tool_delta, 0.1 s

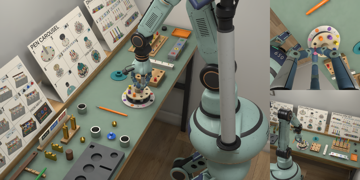R 30 1083 1425, 0 100 0, -11 0 99, 7, tips 0 -10 146, 10 6 146, -10 6 146. Base. Camera 1187, 0 61 79, 100 0 0

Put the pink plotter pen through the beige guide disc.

R500500512500501500493t500508496i490495495m510494494 B500500500
